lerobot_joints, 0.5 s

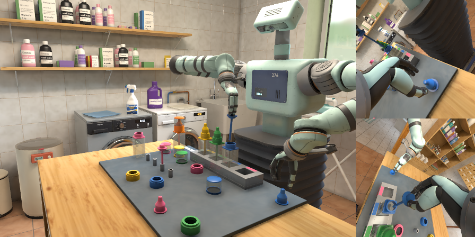R joints 91 43 -69 130 91 -76 73, 321 42 1122, 0 0 -100, 49 87 0, 14, tips 12 26 104, 17 54 105, 4 51 104. L joints 56 88 -80 114 141 -60 -73, 324 289 945, 1 0 -100, 25 97 0, 44, tips 13 -11 104, 18 -68 105, 3 -68 105. Torso joints 326. Base. Camera 979 761 1284, -50 -84 -19, -86 51 0
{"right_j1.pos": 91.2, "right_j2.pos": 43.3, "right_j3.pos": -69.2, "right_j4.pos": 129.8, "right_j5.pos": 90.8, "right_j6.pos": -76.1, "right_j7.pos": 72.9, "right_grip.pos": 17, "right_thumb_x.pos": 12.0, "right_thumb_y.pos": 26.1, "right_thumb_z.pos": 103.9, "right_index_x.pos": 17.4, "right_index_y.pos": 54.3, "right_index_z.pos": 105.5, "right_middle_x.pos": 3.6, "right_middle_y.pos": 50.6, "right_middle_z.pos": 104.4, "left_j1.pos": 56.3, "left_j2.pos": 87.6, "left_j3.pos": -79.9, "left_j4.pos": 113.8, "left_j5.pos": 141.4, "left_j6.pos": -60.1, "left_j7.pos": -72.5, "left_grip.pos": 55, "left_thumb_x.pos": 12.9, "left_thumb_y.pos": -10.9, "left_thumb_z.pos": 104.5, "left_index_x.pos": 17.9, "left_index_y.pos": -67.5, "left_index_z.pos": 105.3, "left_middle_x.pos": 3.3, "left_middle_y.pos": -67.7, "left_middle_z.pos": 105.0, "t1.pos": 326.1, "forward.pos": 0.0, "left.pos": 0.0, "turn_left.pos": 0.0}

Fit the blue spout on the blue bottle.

{"right_j1.pos": 83.7, "right_j2.pos": 40.6, "right_j3.pos": -73.9, "right_j4.pos": 130.2, "right_j5.pos": 78.9, "right_j6.pos": -75.3, "right_j7.pos": 74.0, "right_grip.pos": 0, "right_thumb_x.pos": 16.0, "right_thumb_y.pos": 41.1, "right_thumb_z.pos": 98.9, "right_index_x.pos": 16.8, "right_index_y.pos": 41.4, "right_index_z.pos": 101.4, "right_middle_x.pos": 3.9, "right_middle_y.pos": 49.2, "right_middle_z.pos": 103.4, "left_j1.pos": 52.6, "left_j2.pos": 83.3, "left_j3.pos": -80.5, "left_j4.pos": 109.8, "left_j5.pos": 138.8, "left_j6.pos": -57.6, "left_j7.pos": -75.3, "left_grip.pos": 55, "left_thumb_x.pos": 12.9, "left_thumb_y.pos": -10.7, "left_thumb_z.pos": 104.5, "left_index_x.pos": 17.9, "left_index_y.pos": -66.9, "left_index_z.pos": 105.3, "left_middle_x.pos": 3.4, "left_middle_y.pos": -67.3, "left_middle_z.pos": 105.0, "t1.pos": 326.0, "forward.pos": -0.1, "left.pos": -0.1, "turn_left.pos": 0.0}
